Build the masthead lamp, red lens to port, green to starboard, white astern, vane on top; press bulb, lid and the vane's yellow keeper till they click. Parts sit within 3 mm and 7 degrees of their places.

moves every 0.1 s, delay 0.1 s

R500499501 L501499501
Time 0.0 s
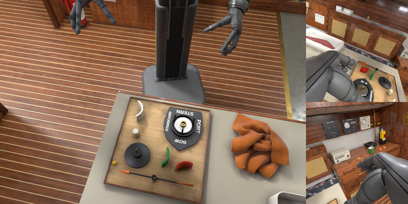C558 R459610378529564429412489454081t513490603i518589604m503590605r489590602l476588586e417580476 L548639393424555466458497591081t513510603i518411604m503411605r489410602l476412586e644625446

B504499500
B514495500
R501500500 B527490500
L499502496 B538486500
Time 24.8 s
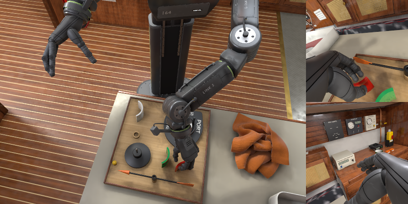C558 R450610342529564428412489455081t513490603i518589604m503590605r489590602l476588586e408580440 L519696310481597485438500578013t513473603i520448605m505448604r492466554l482467549e568635385

L501504501t499505502m500496501r500500502l500500501e498510503
L501503501t500500501i500502501m500502501
L501504502t500496500m500505500
L501503502t500494500i500504500
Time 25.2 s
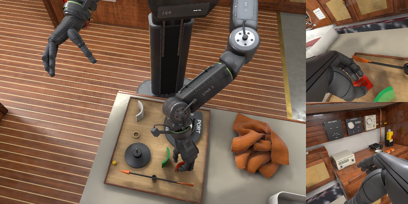C558 R450610342529564429412489455081t513490603i518589604m503590605r489590602l476588586e408580440 L519698310481597485438500578017t513476605i520446605m505446605r492466556l482467550e568638386

Lt500495500i500506500m500505500
Lt500496500i500506500m500505500
L501500501t500496500i500506500m500505500
Lt500495500i500506500m500506500
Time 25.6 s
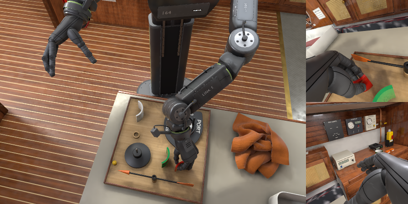C558 R450610342529564429412489455081t513490603i518589604m503590605r489590602l476588586e408580440 L519699310481597485438500578005t513470605i520452606m505453606r492466556l482467550e568639386

Lt500495499i499503499m500502499
Lt501489495i498505497m499504497r500500498l501500499
Lt502483492i498507496m499506495l501500498
Lr500500497
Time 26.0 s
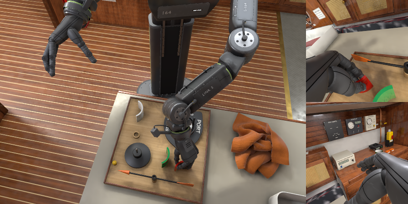C558 R450610342529564428412489455081t513490603i518589604m503590605r489590602l476588586e408580440 L519699310481597485438500578002t513469605i520455606m505454606r492466555l482467549e568639386

Lt502484494i498508497m500508496l501500498
Li498508497r500500498l500500498
Lr500500498
hold
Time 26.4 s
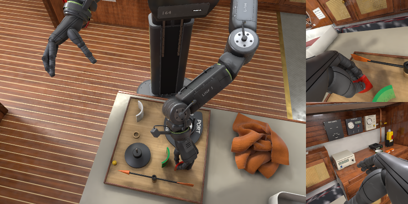C558 R450610342529564429412489455081t513490603i518589604m503590605r489590602l476588586e408580440 L519699310481597485438500578001t513468604i520455605m506454605r492466552l483467547e568639386

Lr500500498l500499498
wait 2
Lr500499498l500499498
L501498502
hold
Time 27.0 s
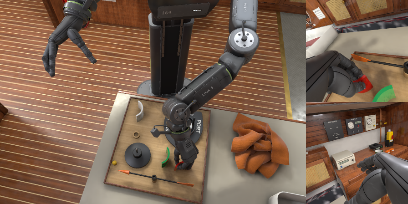C558 R450610342529564429412489455081t513490603i518589604m503590605r489590602l476588586e408580440 L519699310481597485438500578001t513468604i520455605m506455605r492466549l482466544e568639386

hold
Lr500499499
hold
hold
L503492504500505500500
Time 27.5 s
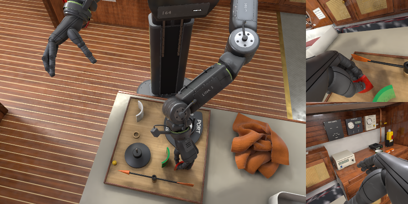C558 R450610342529564429412489455081t513490603i518589604m503590605r489590602l476588586e408580440 L519699310481597485438500578001t513468604i520455605m506454605r492464548l482465543e568639386

L504485506500511500500
L506481509499518500500
L507483511499522500500
L508486513500524500500
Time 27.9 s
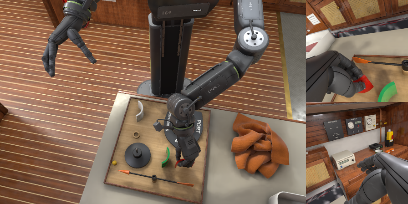C558 R450610342529564429412489455081t513490603i518589604m503590605r489590602l476588586e408580440 L520695312479597487449500586001t513468604i520455605m506454605r492464548l482465543e574637385

L507488513500525500500
L507489513500525500500
L507491513500525500500e532492503
L507491513500526501500e530491503
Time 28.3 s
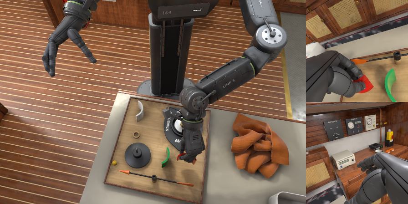C558 R450610342529564429412489455081t513490603i518589604m503590605r489590602l476588586e408580440 L522691316477597493474501597001t513468604i520455605m506454605r492464548l482465543e587635385

L507492513500526501500
L507492513499526501500
L507493513499525500500
L507493513500525500500
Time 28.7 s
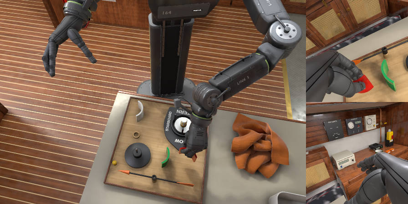C558 R450610342529564429412489455081t513490603i518589604m503590605r489590602l476588586e408580440 L524689320476597500504501600001t513468604i520455605m506454605r492464548l482465543e596633386

L506493513500525500500
L507492513500525501500
L507493513500526501500
L507493512500526501500
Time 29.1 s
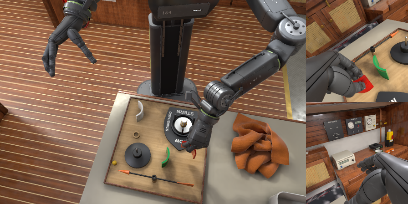C558 R450610342529564429412489455081t513490603i518589604m503590605r489590602l476588586e408580440 L526687324477597506532501595001t513468604i520455605m506454605r492464548l482465543e603631388

L507494512500526501500
L506494513499525501500e508500503
L506494513499525501500
L506494513499525500500
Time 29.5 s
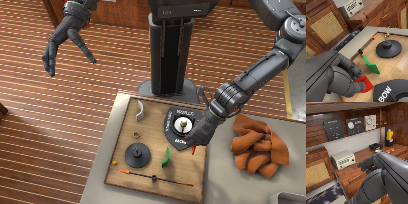C558 R450610342529564429412489455081t513490603i518589604m503590605r489590602l476588586e408580440 L528685328479597513557502582001t513468604i520455605m506454605r492464548l482465543e607631390

L506495513500526500500
L507495513500526500500
L506496513500526501500i498507498m498509496
L506495513500526501500
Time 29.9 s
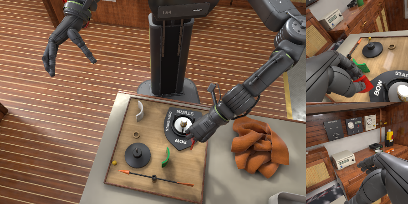C558 R450610342529564429412489455081t513490603i518589604m503590605r489590602l476588586e408580440 L530684332483597518578502562001t513468604i520455605m506454605r492464548l482465543e608633390

L506496513500526501500
L506496514500526501500
L506497514500526500500
L506497513500525500500
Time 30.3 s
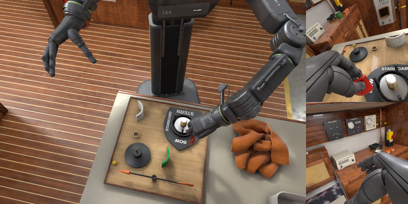C558 R450610342529564429412489455081t513490603i518589604m503590605r489590602l476588586e408580440 L532682337488597522593503537001t513468604i519454606m504455605r492464548l482465543e607636390

L506497513500525500500
L506498513500525501500i499508496m501507496e487499495
L506498514500526501500e486493493
L506499513500526501500e486489494
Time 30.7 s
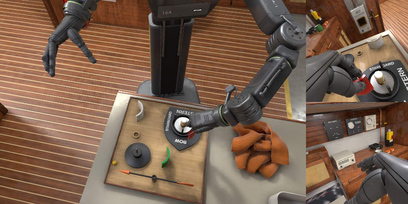C558 R450610342529564429412489455081t513490603i518589604m503590605r489590602l476588586e408580440 L533682341494597524600503509001t513468604i520455606m505455605r492464548l482465543e603637389

L506501513500525500500e484488493
L505509512500522500500i498507498m498509495e484490494
L504517510500518500500e484495495
L503524507500511500500e486500496
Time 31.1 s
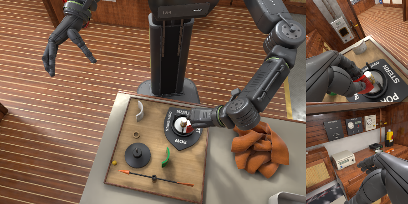C558 R450610342529564428412489455081t513490603i518589604m503590605r489590602l476588586e408580440 L535683345501597525598504481001t513468604i520455606m505455605r492464548l482465543e599633387

L502525504e488502496
L502518502500502500500m500508496
hold
hold
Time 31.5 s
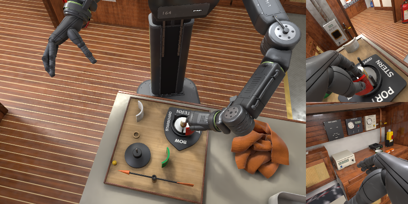C558 R450610342529564429412489455081t513490603i518589604m503590605r489590602l476588586e408580440 L536691345503597525597504474001t513468604i520454606m504455605r492464548l482465543e596633386

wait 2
L500500502501501501500
L500501502502502502500
L500501503503503504500
L500501503503504504500
